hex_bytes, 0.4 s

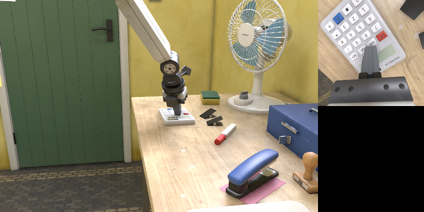R 61 320 942, 16 91 39, 93 0 -37, 0. Camera 352, 0 30 95, 100 0 0

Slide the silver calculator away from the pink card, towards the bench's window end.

B8263F995800800800FFF
